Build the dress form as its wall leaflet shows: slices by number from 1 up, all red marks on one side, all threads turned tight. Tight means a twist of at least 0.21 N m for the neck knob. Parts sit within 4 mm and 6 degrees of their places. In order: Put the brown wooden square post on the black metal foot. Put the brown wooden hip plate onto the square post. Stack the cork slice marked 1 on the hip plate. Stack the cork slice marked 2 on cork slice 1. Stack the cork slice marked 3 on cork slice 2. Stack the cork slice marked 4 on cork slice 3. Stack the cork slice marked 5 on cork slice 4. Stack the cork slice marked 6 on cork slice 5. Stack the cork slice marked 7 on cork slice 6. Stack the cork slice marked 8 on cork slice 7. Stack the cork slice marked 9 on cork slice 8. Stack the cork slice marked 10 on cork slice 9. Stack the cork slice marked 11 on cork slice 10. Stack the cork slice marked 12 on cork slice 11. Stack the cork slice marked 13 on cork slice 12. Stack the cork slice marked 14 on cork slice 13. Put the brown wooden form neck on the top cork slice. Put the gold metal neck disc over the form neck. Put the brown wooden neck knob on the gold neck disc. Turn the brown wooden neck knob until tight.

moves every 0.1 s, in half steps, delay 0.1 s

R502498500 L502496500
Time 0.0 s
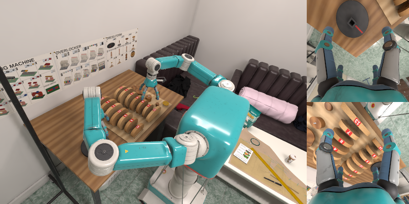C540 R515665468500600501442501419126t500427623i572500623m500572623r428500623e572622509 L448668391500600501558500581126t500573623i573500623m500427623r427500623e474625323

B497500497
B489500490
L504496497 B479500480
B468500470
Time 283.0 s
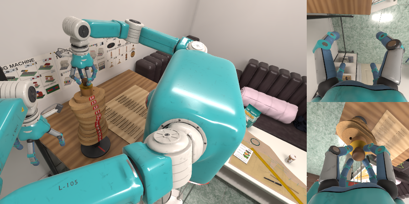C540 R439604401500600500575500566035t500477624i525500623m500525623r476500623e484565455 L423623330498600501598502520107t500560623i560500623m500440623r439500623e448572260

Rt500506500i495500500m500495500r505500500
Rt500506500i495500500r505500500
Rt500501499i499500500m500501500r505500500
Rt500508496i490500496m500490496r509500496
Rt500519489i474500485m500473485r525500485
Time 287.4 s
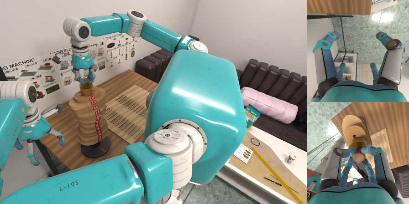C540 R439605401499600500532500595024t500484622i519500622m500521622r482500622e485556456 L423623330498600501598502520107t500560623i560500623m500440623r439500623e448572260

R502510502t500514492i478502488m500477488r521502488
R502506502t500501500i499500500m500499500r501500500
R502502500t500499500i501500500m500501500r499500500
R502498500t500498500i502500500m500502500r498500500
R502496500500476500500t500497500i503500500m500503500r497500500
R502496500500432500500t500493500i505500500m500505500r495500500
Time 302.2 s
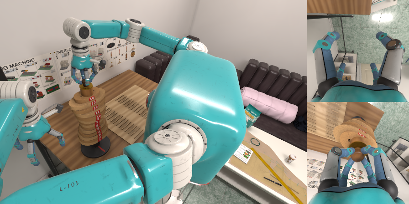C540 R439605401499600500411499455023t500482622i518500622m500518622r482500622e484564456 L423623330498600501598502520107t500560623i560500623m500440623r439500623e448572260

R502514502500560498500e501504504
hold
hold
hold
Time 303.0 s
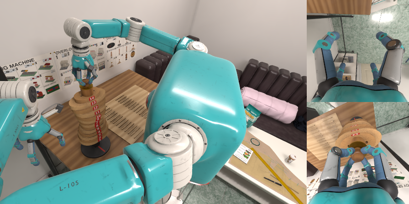C540 R439605401499600500402499522023t500482622i518500622m500518622r482500622e484563456 L424623330498600501598502520107t500560623i560500623m500440623r439500623e448572260

R502512500502544498500
hold
hold
hold
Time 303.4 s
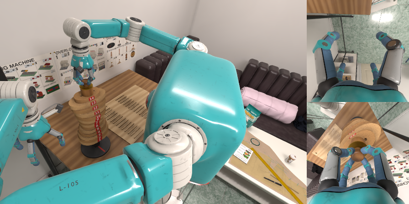C540 R439605401499600500414499551023t500482622i518500622m500518622r482500622e484563456 L423623330498600501598502520107t500560623i560500623m500440623r439500623e448572260

R500514502500540498500
R500514502500570498500
R500514502500552498500
hold
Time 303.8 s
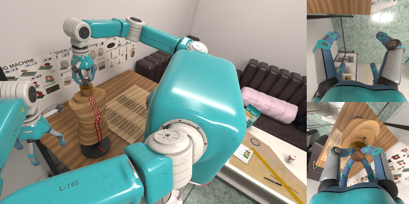C540 R439605401499600500430500571023t500482622i518500622m500518622r482500622e484563456 L424623330498600501598502520107t500560623i560500623m500440623r439500623e448572260

hold
hold
R502512500500470500500e500502502
R502512500500440500500
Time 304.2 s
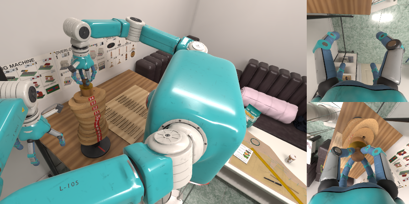C540 R439605401499600500435500576023t500482622i518500622m500518622r482500622e484563456 L424623330498600501598502520107t500560623i560500623m500440623r439500623e448572260

R502514502500456498500
R502514502500484498500
hold
hold
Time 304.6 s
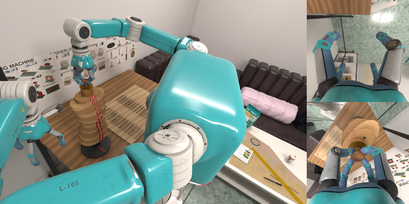C540 R439605401499600500416500554023t500482622i518500622m500518622r482500622e484562456 L424623330498600501598502520107t500560623i560500623m500440623r439500623e448572260

hold
R500508500t500518491i474500485m500473485r526500485
R500504500t500499500i499500500m500499500r501500500
R502500500t500499500i501500500m500501500r499500500
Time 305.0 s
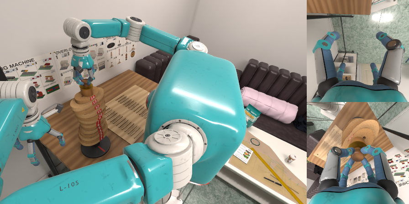C540 R439605401499600500416500554024t500481622i518500622m500518622r481500622e484562456 L423623330498600501598502520107t500560623i560500623m500440623r439500623e448572260

R504496499t500498500i502500500m500502500r498500500
R502492500t500497499i502500499m500503499r498500499
R502484500t500492500i509500500m500509500r492500500
R504468497t500485501i516500500m500516500r485500501
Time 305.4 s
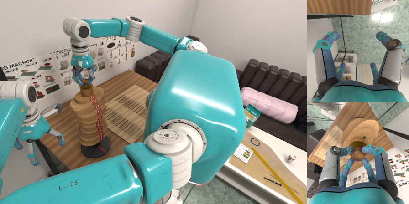C540 R439604401500600500416500554030t500478622i521500623m500521623r478500622e484562456 L423623330498600501598502520107t500560623i560500623m500440623r439500623e448572260

R508452501t500488501i514500500
R527444513m500508500
R551446525e524470542
R576470539i501500500m500501500e538464564
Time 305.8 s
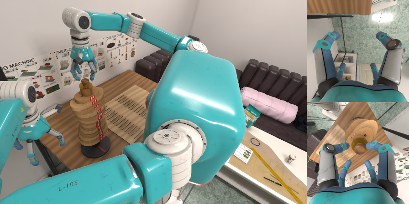C540 R441595402500600500416500554058t500464623i536500623m500536623r465500623e485557457 L423623330498600501598501520107t500560623i560500623m500440623r439500623e448572260

R592492546e547474577
R594504546e548490574
R587504543e545502565
R574504537e540504554
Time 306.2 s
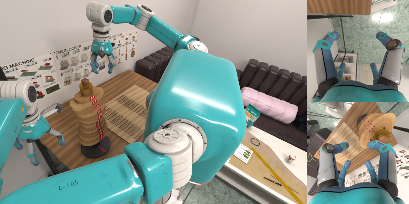C540 R459592411499600500416499554059t500464623i537500623m500536623r464500623e495552473 L423623330498600501598502520107t500560623i560500623m500440623r439500623e448572260

R560502528
R535500514500500498500
hold
R502498500
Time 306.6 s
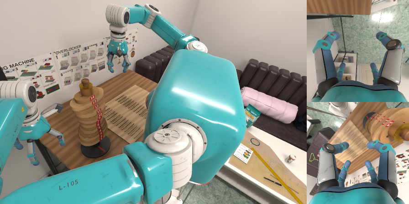C540 R472593418499600500416499554059t500464623i537500623m500536623r464500623e502552482 L423623330498600501598502520107t500560623i560500623m500440623r439500623e448572260

hold
hold
hold
hold
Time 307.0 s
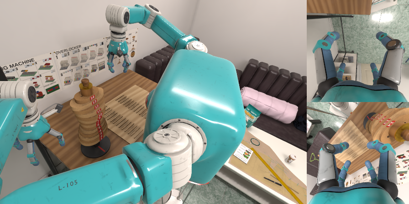C540 R472593418500600500416500554059t500464623i537500623m500536623r464500623e502552482 L423623330498600501598501520107t500560623i560500623m500440623r439500623e448572260

hold
hold
hold
hold
